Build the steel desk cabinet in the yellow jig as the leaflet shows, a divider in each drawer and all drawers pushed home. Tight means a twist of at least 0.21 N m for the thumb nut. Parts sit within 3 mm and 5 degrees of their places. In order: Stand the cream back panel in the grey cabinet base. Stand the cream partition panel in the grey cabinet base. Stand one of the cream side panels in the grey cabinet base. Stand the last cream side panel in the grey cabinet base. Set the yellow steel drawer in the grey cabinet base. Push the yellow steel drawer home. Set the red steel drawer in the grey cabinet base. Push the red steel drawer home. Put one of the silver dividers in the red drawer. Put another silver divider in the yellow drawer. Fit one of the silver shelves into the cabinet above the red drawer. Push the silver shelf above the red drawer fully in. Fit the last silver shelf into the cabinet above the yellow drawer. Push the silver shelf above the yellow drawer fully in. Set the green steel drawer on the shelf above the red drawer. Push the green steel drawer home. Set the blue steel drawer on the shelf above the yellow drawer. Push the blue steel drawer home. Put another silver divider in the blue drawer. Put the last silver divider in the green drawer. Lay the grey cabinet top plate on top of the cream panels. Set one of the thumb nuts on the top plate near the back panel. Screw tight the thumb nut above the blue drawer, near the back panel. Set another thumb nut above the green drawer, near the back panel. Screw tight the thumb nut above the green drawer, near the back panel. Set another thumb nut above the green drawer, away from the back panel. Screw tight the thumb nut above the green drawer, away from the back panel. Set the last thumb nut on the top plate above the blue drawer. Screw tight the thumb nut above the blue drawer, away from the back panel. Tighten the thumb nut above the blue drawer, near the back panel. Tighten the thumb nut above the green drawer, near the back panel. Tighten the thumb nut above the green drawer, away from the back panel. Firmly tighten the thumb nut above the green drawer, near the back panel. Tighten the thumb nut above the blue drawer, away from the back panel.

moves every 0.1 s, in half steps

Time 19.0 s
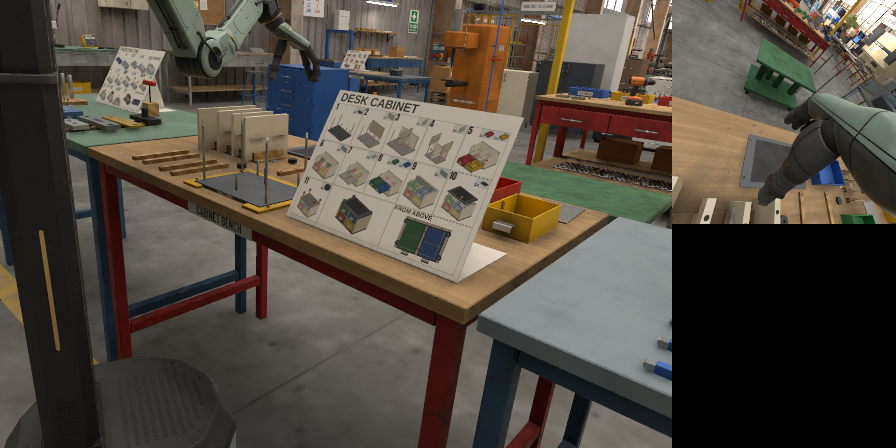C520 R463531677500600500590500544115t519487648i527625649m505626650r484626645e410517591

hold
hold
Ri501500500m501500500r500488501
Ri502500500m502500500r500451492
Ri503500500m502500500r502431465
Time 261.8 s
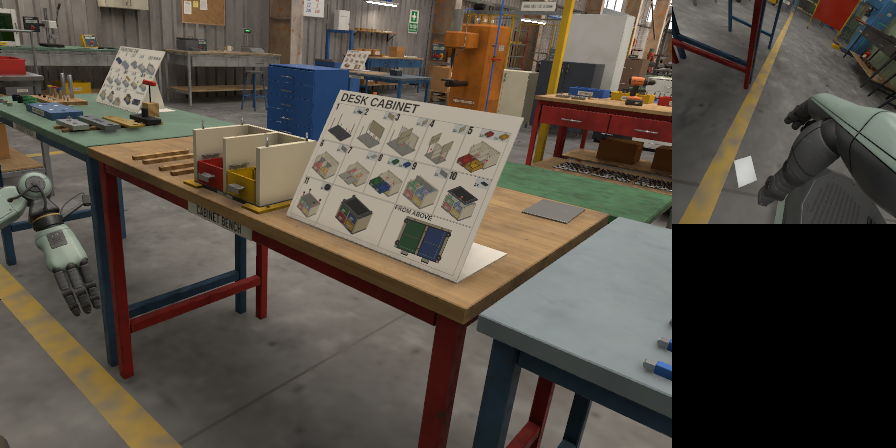C520 R358650517514598515558504419115t520487647i527625649m506626650r484626646e279617464

R500528500e500528500
R500536500e500536500
R500542500e500540500
R500546500e500540498
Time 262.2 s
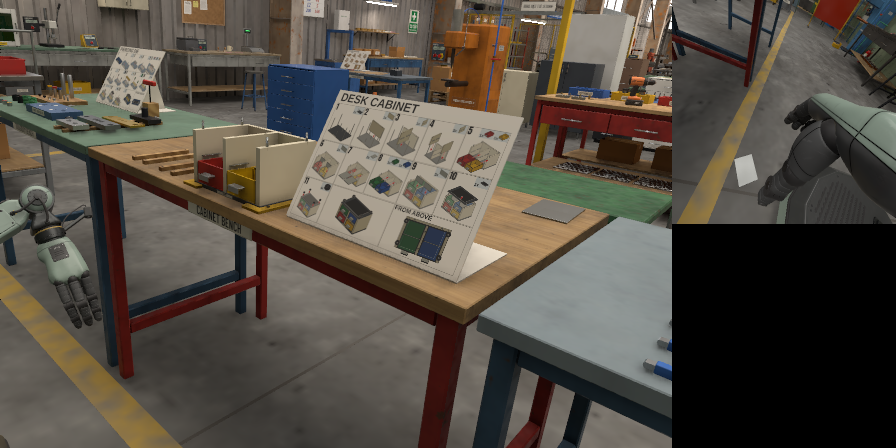C520 R358659517514598515558504419115t520487647i527625649m506626650r484626646e279625464

R500548500e498540498
R500544500e500540498
R500540500e500540500
R500538500e500540500
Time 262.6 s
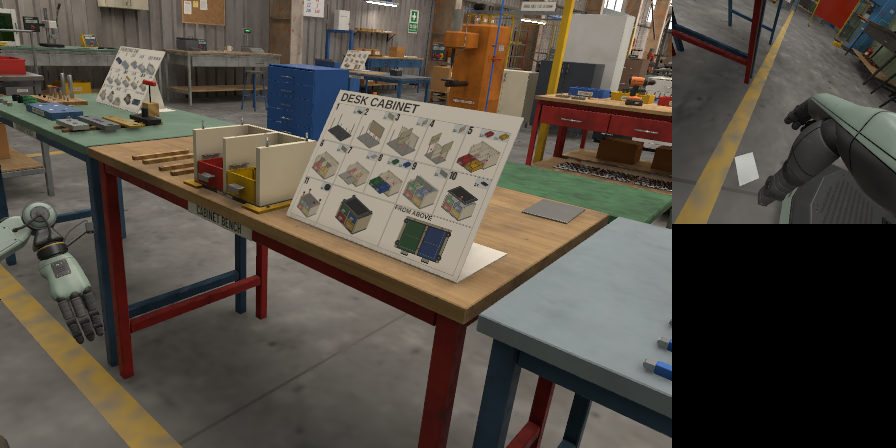C520 R358669517514598515558504419115t520487647i527625649m506626650r484626646e279633464

R500538500e500540500
R500540500e500540500
R500540500e500540500
R500540500e500540500
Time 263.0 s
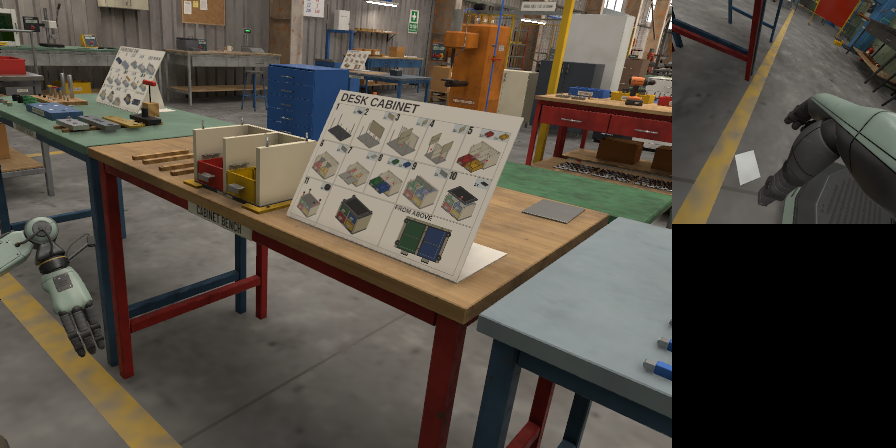C520 R358678517514598515558504419115t520487647i527625649m506626650r484626646e279642464

R500538500e500540500
R500540500e500540500
R500540500e500540500
R500538500e500540500
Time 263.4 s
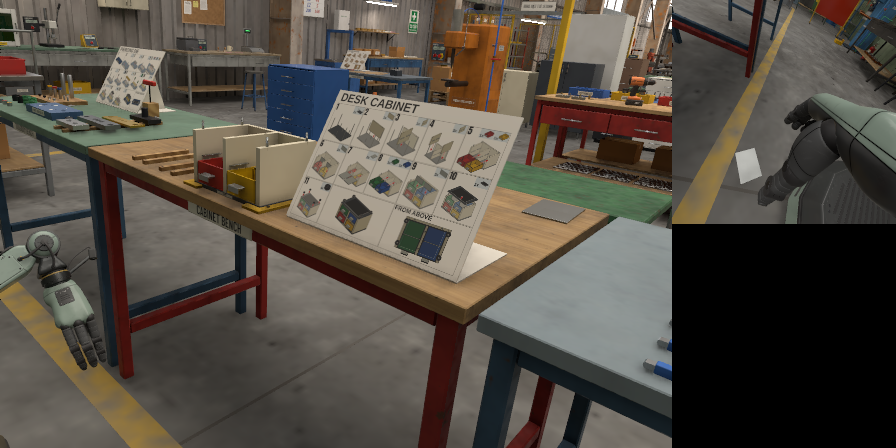C520 R358687517514598515558504419115t520487647i527625649m506626650r484626646e279651464

R500540500e500540500
R500540500e500540500
R500540500e500540500
R500542500e500540500
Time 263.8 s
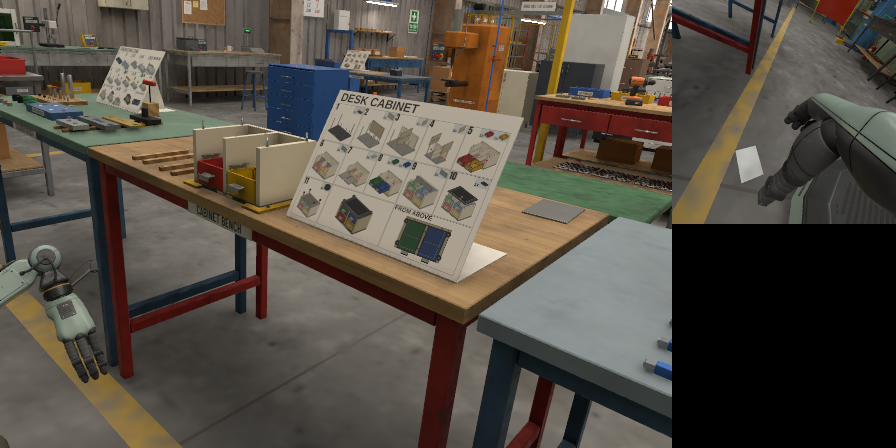C520 R358696517514598515558504419115t520487647i527625649m506626650r484626646e279660464

R500540500e500540500
R500540500e500540500
R500538500e500540500
R500540500e500540500
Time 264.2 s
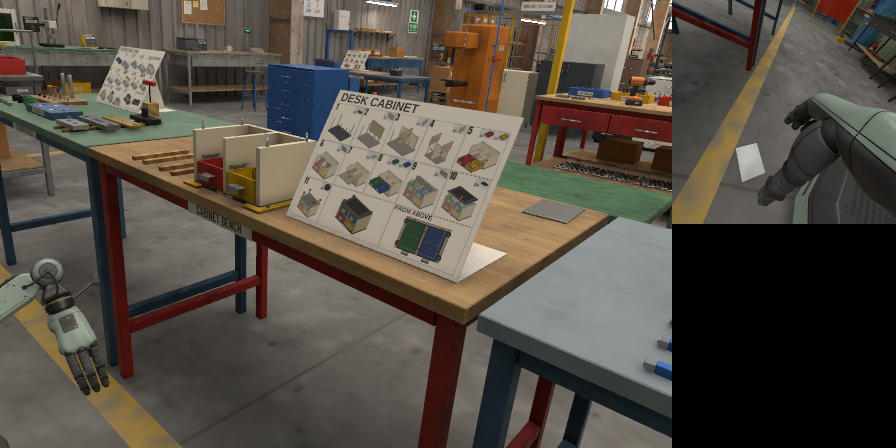C520 R358705517514598515558504419115t520487647i527625649m506626650r484626646e279669464

R500540500e500540500
R500540500e500540500
R500538500e500540500
R500540500e500540500
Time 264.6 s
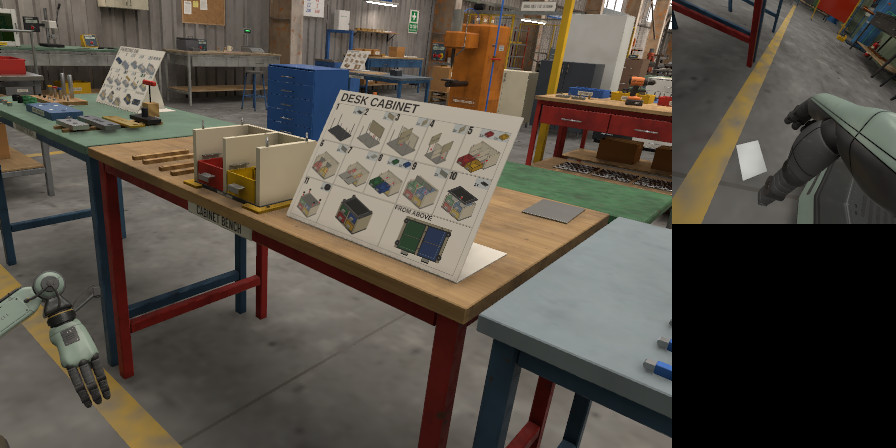C520 R358714517514598515558504419115t520487647i527625649m506626650r484626646e279678464

R500540500e500540500
R500538500e500540500
R500538500e500540500
R500538500e500540500
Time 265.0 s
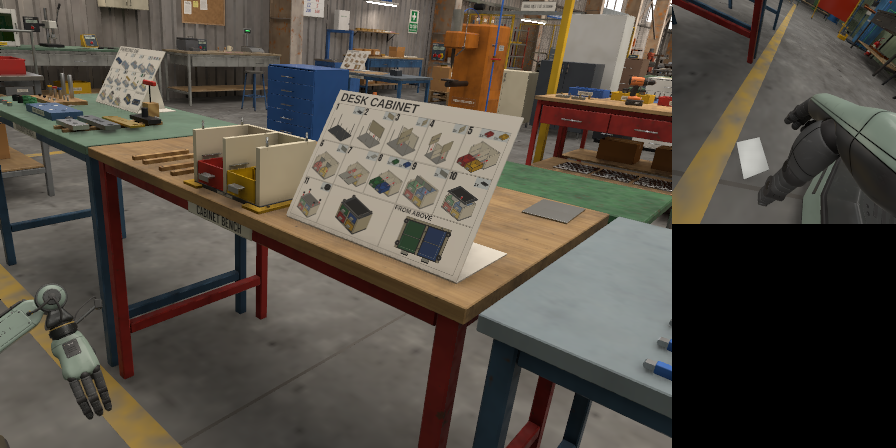C520 R358723517514598515558504419115t520487647i527625649m506626650r484626646e279687464

R500538500e500540500
R500534500e500540502
R500528500e502540502
R500520500e500528502
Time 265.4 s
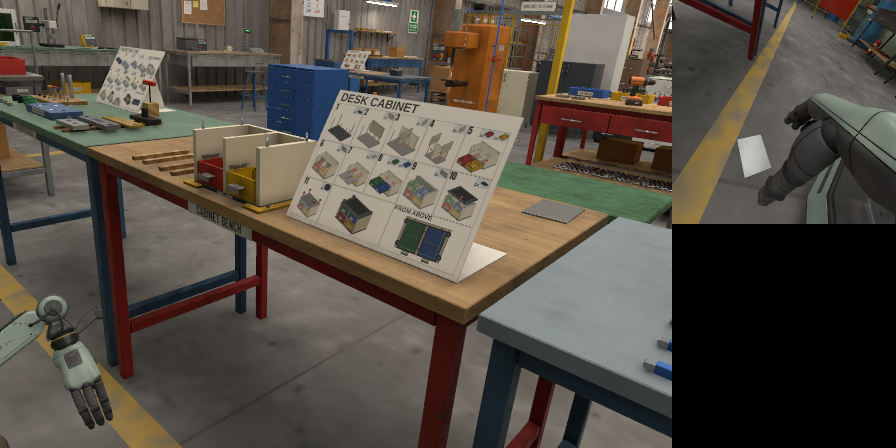C520 R358730517514598516558504419115t520487647i527625649m506626650r484626646e279696464

R500514500e500516500
hold
hold
hold
hold
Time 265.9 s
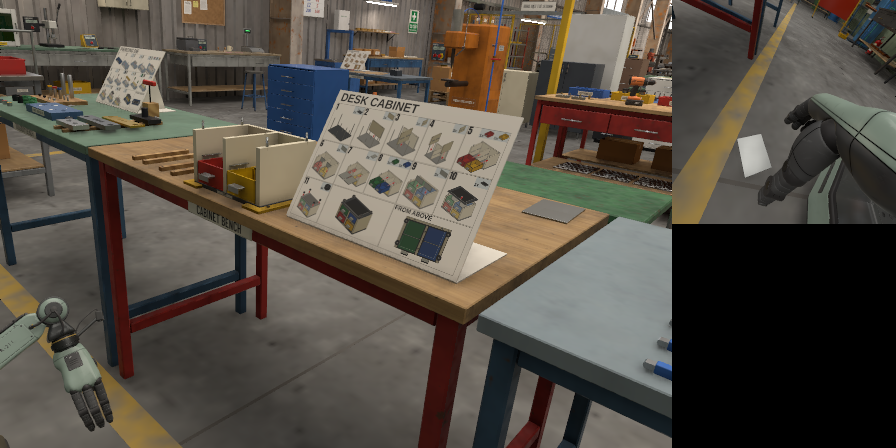C520 R358731517514598515558504419115t520487647i527625649m506626650r484626646e279698464

hold
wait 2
R509516496499478504500t500505501i500497501m500499500
R519532492499454506500t500509501i500492501m500496500r500496500
R521538492499448506500t500509501i500489501m500493500r500493500
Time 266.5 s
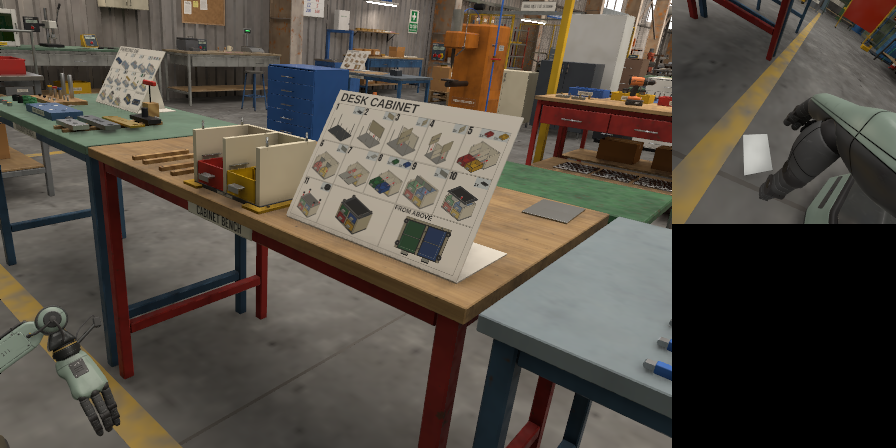C520 R360735516507598517575506434108t520494648i527619650m506623650r484623646e277699461

R521538492499448506500t500507500i500494500m500490500r500490500
R521538492499446504500t499506500i500495500m500490500r500490500
R521538492498446502500i500496500m500495500r500495500
R519538494496448501500t500502500i500499500m499500500r500496500
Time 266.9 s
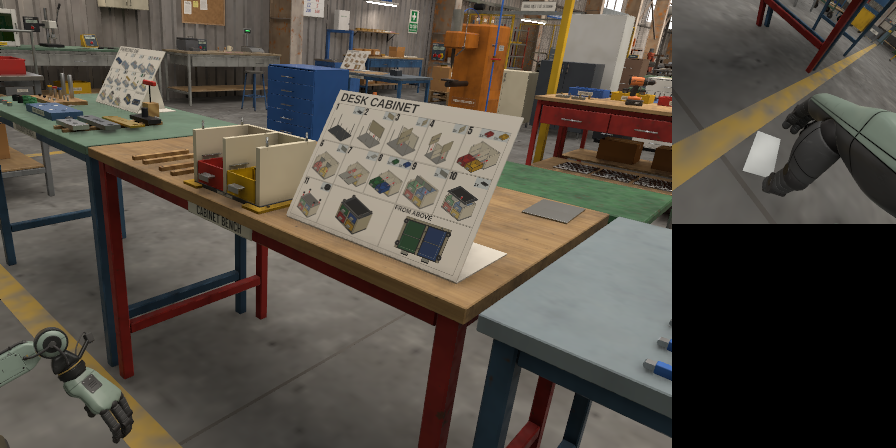C520 R364744515496599516595509469093t519501648i527611650m505613650r484613646e273699456

R519540494496448501500t500501500i500499500m500498500r500498500
R519540494496446499500
R519538492498446498500
R517538493498448498500m500499500
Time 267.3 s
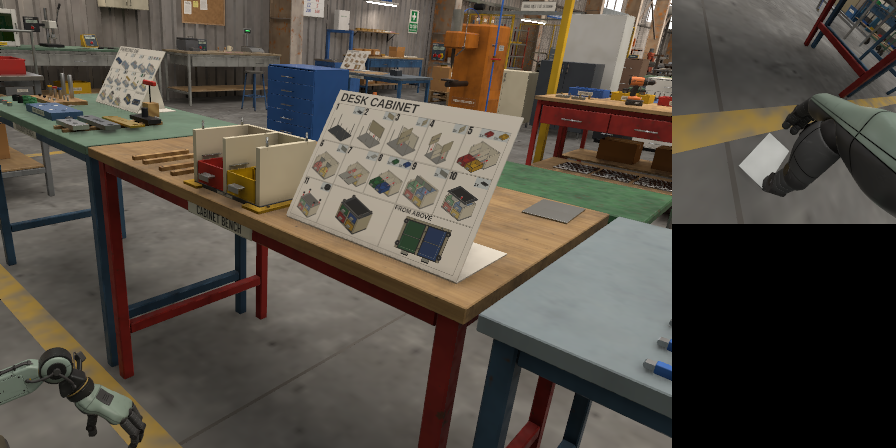C520 R368753513490599509599510509091t519501648i527611650m505611650r484611645e271699455

R517538493497450496500
R517538495497452496500
R515536495497452496500
R515536493499452494500
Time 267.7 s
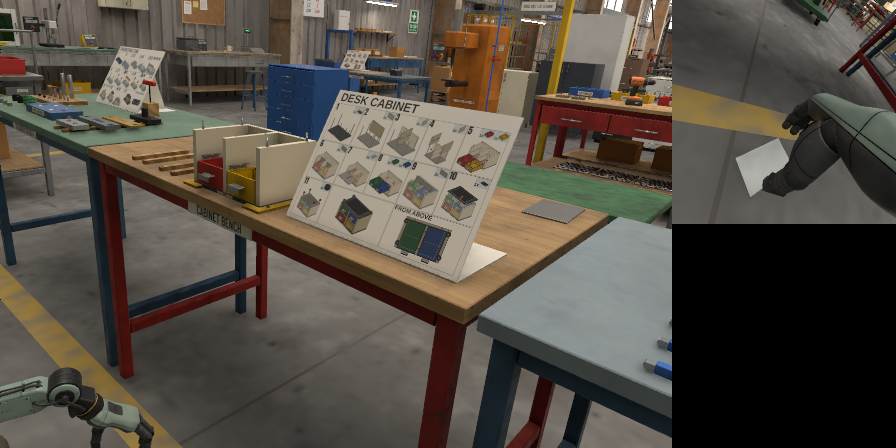C520 R371761512490599502589508546091t519501648i527611650m505611650r484611645e274699457

R513538493499454494500
R513538493499454496500
R513538493501454496500
R513540491501454494500
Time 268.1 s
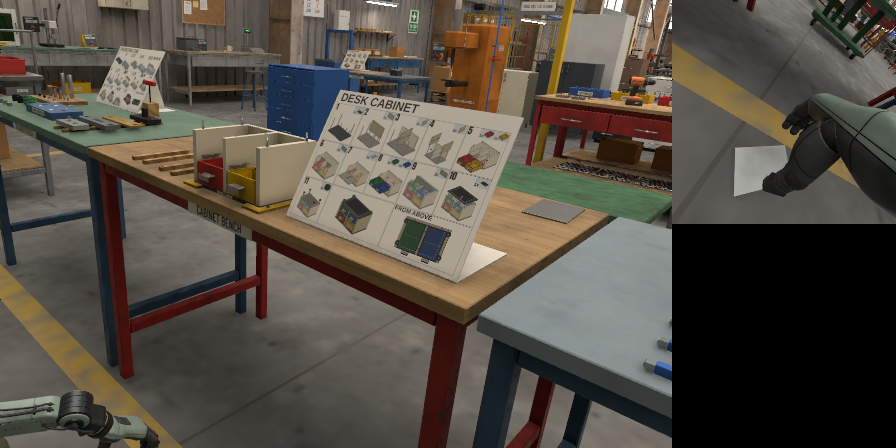C520 R374770510493600499567505574091t519501648i527611650m505611650r484611645e280699459

R513542491501454494500
R513544491503454493500
R511548492503454495500
R511554492503456495500
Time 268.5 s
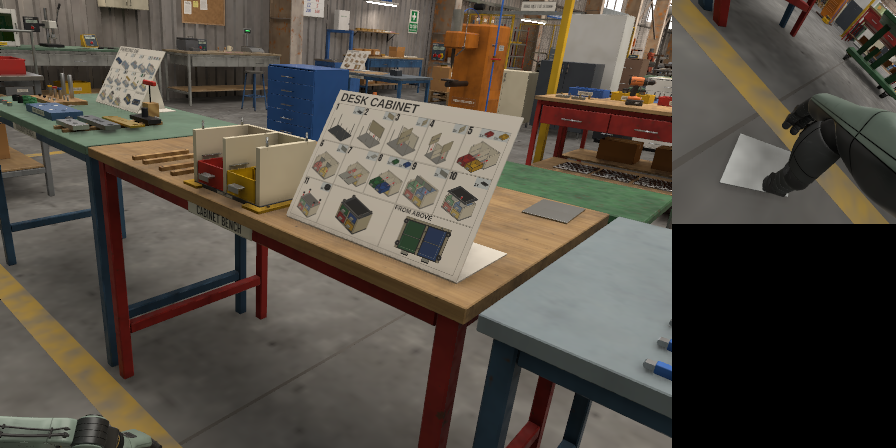C520 R377781508498600499537502593091t519501648i527611650m505611650r484611645e290697460

R511560492503460495500
R505560495504472497500
R503556495502486498500
R502536498
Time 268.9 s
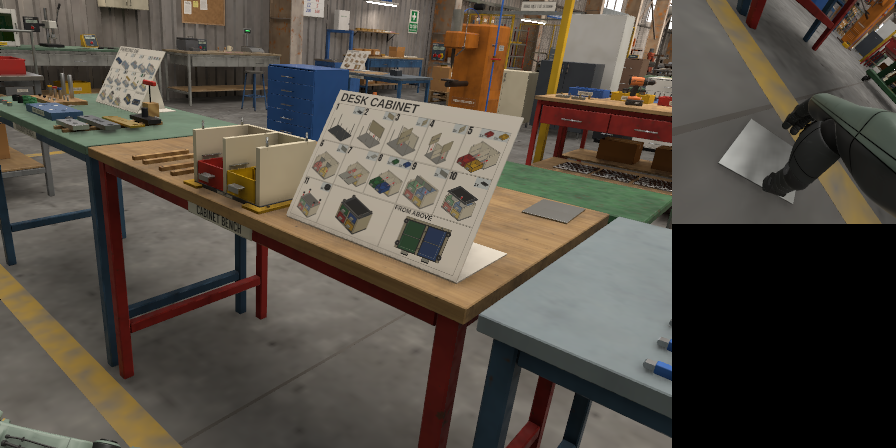C520 R378794507500600501519499598091t519501648i527611650m505611650r484611646e303694462

R500512500
hold
hold
hold
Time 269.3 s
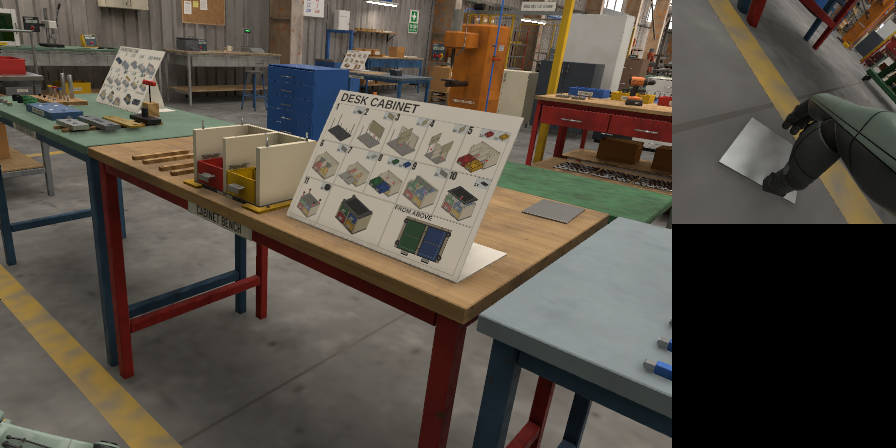C520 R378794507500600501520499598091t519501648i527611650m505611650r484611645e304694462

R502522502
R503542504
R500542502
R500534502
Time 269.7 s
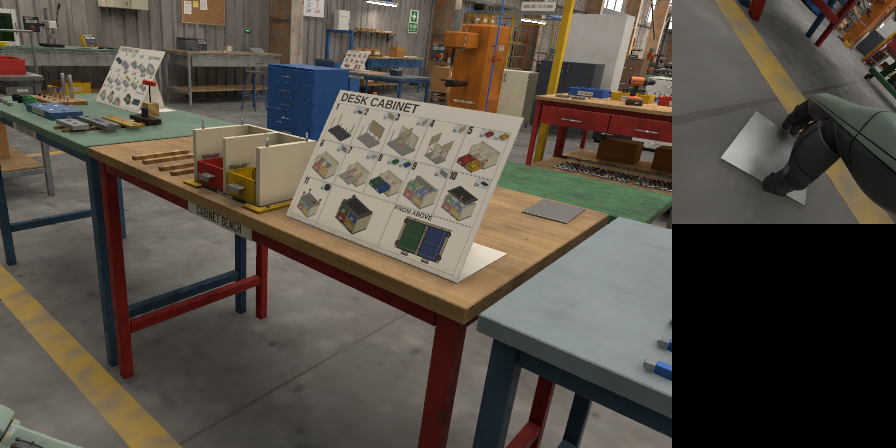C520 R378802508500600501520499598091t519501648i527611650m505611650r484611646e311691464

R500520500
hold
R498506498t499505500i500496500m500496500r500497500
Rt499507500i500495500m500495500r500495500
Ri500494500m500495500r500495500
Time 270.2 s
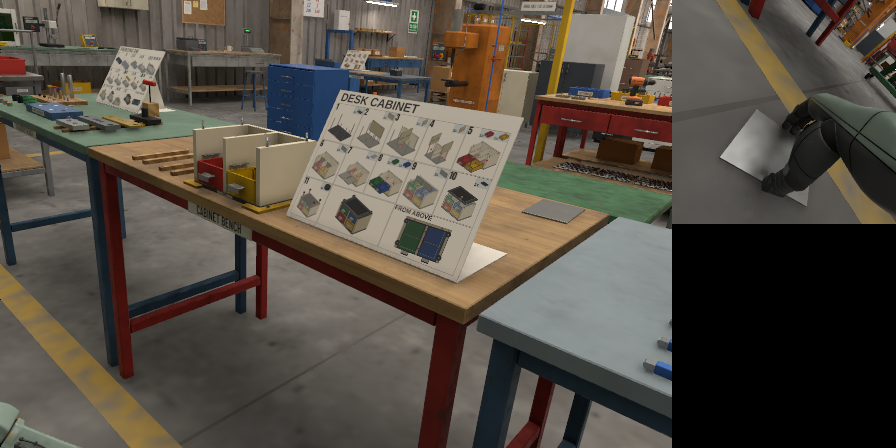C520 R379803508500600501520499598090t520501648i527610650m506610649r484608645e314690464

Rt499508500i500494500m500495500r500495500
Rt500508500i500494500r500495500
Rt500508501i500493501m500495501r500495500
Rt500503501i500493501m500495501r500495500
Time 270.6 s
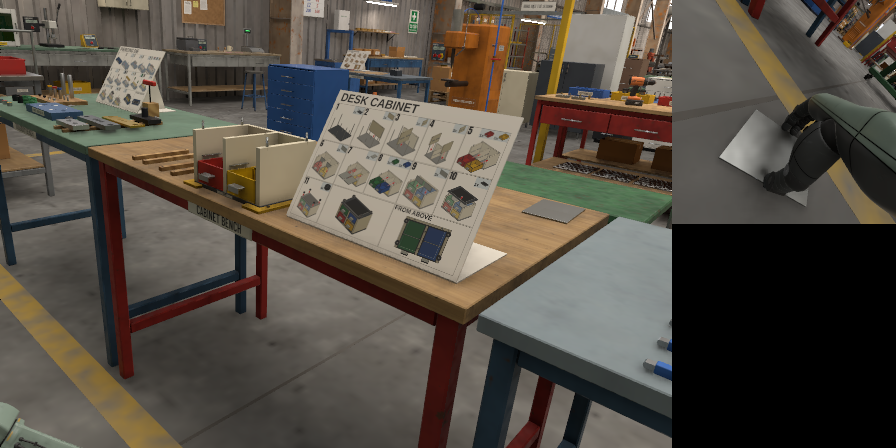C520 R379803508500600501520499598084t520504648i527606650m506609650r484602645e314690464

Rr500495500
Rt500502500i500496500r500495500
Rt500501500i500501500m499495500r500495500
Rr500495500
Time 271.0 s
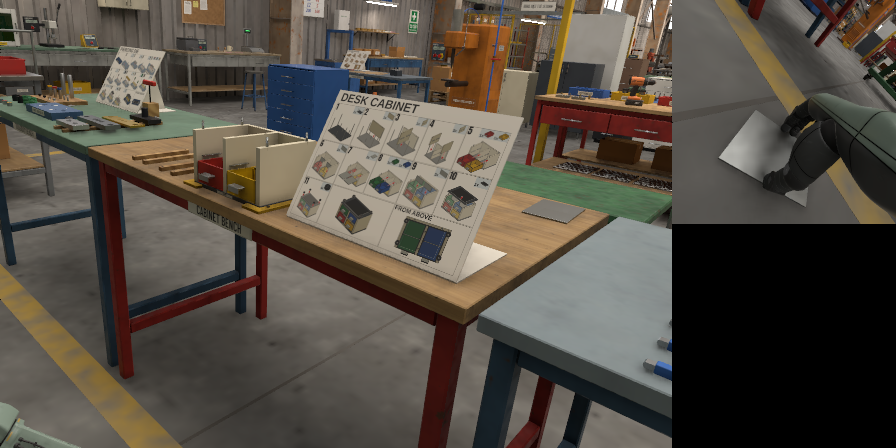C520 R379803508500600501520499598082t520504648i527603650m506607650r484596645e314690464

Rm499500500r500495500
Rt500512501i500495500m500497500r500506500
Rt500522500i500490500m500494500
Rt501530498i500485499m500491499
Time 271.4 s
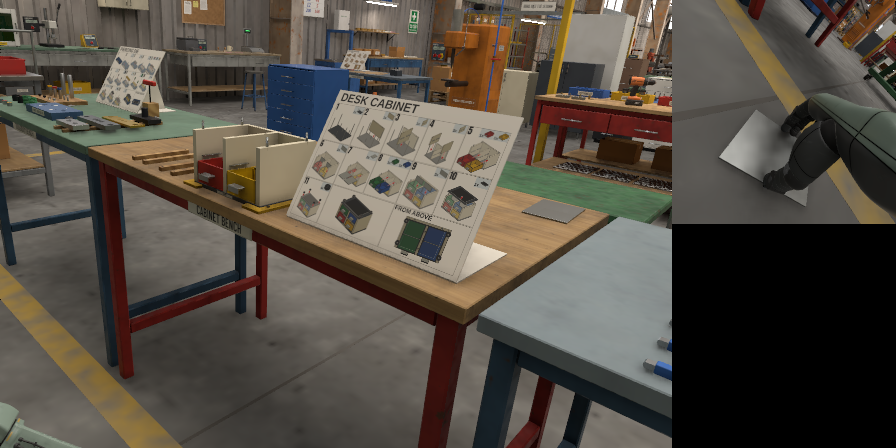C520 R379803508500600501520499598082t520505649i527604650m505608650r484598646e314690464

hold
hold
hold
R496502499
R496496499
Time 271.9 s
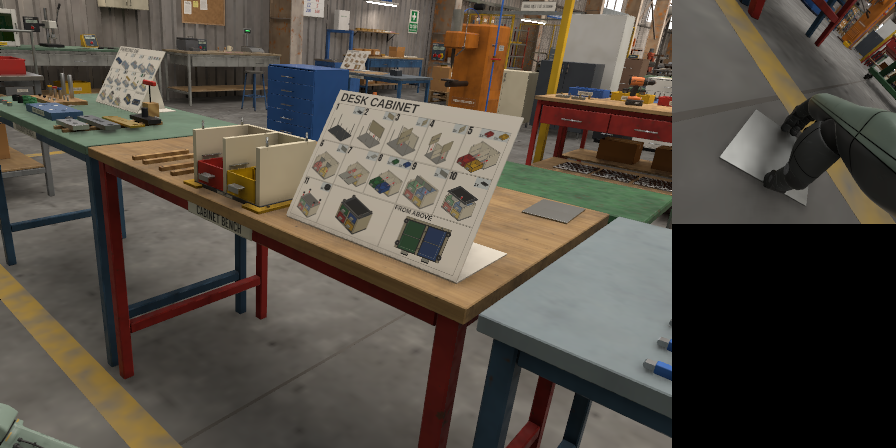C520 R379803508500600501520499598082t519506649i527604650m505608650r484600645e313691464

R498486498
R502472500
R502454500
R500438500
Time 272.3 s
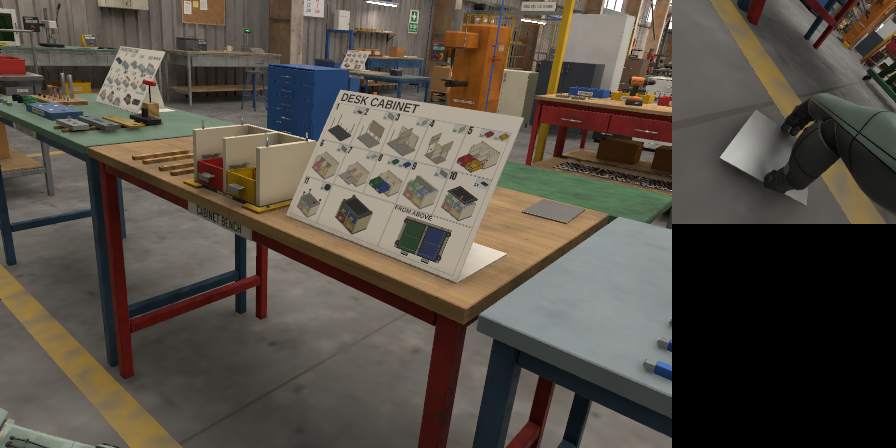C520 R379795508500600501520499598082t519506649i527604650m505608650r484600645e307693463

R500426500
R500418502
R502408502502500502500
R502398500
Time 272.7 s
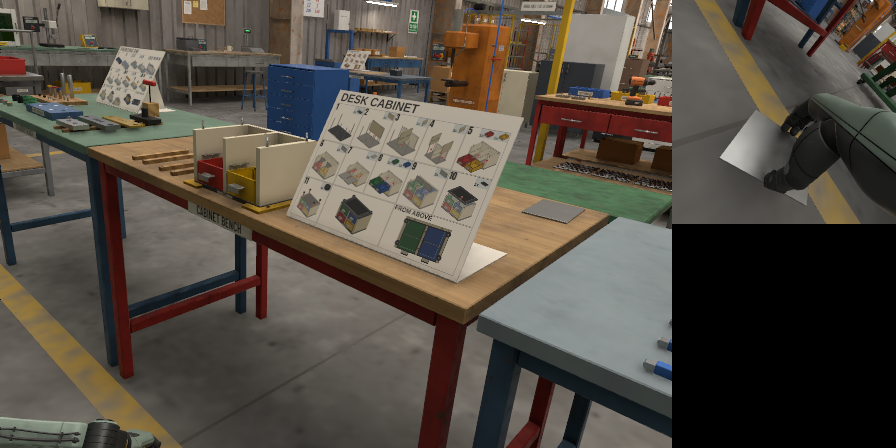C520 R379775508500600502520498598082t519506649i527604650m505608650r484600645e297696461

R500400500
R500408500498500500500
R500436500
R500472500
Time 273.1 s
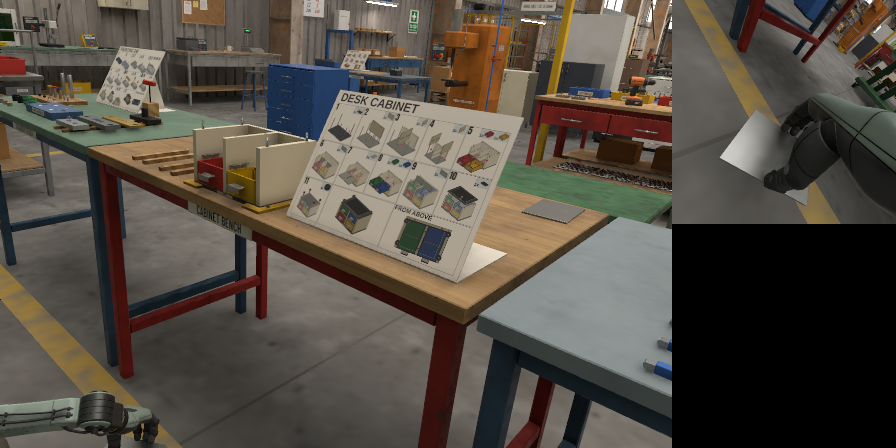C520 R379758508501600501520499598082t519506649i527604650m505608650r484600645e293697460

hold
hold
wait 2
R500498500
R500490500e500492500
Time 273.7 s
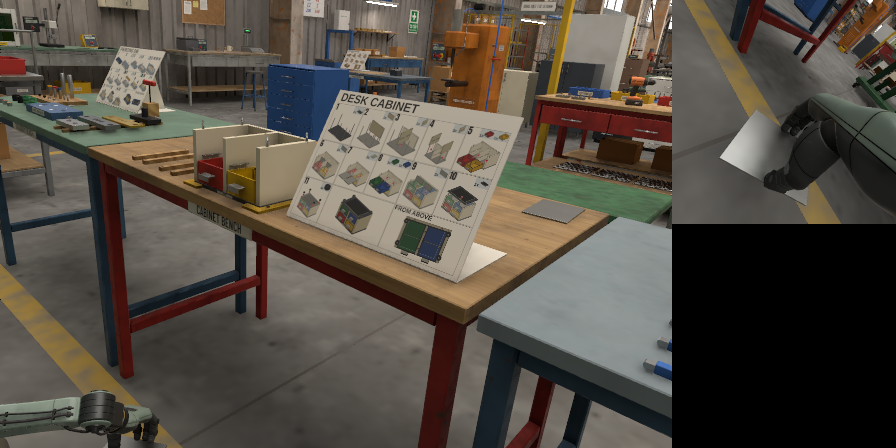C520 R379758508500600501520499598082t519506649i527604650m505608650r484600645e293697460

R500482500e500482500
R500476500e500474500
R500468500e500466500
R500460500e500460500
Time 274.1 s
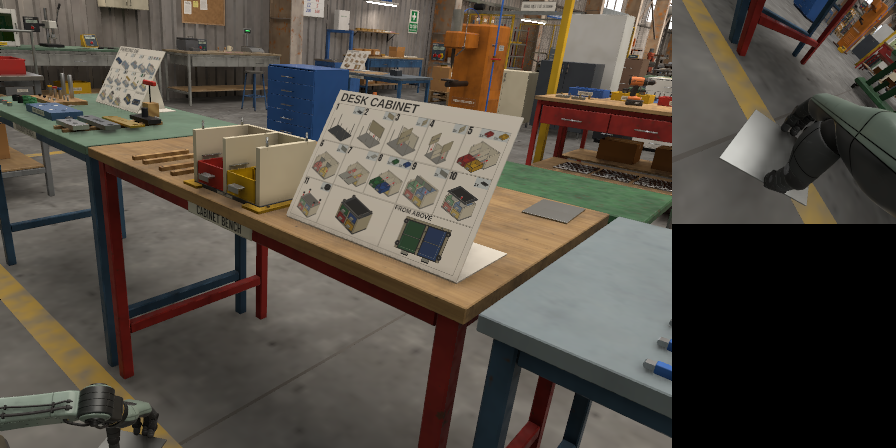C520 R379753508500600501520499598082t519506649i527604650m505608650r484600645e293691460

R500454500e500458500
R500448500e500458500
R500450500e500458500
R500454500e500458500
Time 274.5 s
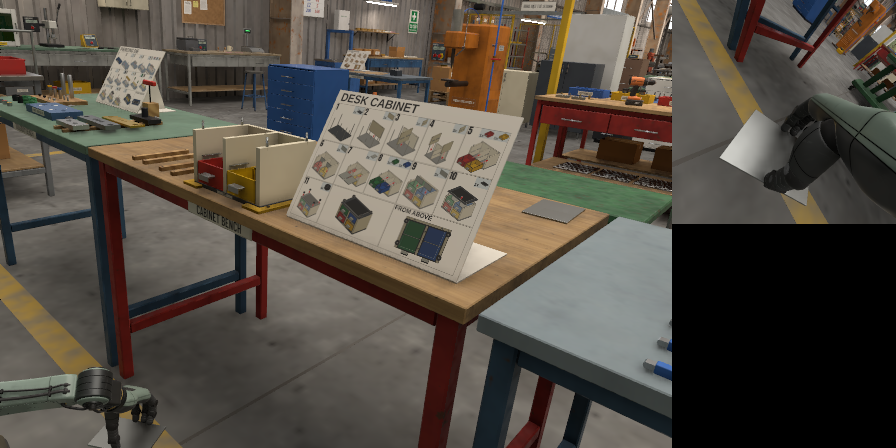C520 R379742508500600501520499598082t519506649i527604650m505608650r484600645e293682460

R500458500e500458500
R500458500e500458500
R500458500e500458500
R500456500e500460500
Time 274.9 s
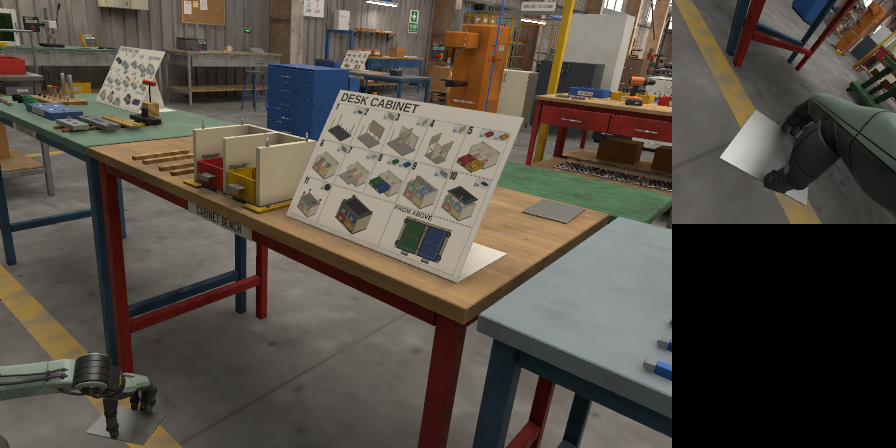C520 R379733508500600501520499598082t519506649i527604650m505608650r484600645e293672460

R500460500e500460500
R500462500e500460500
R500460502e500460500
R500460502e500460500
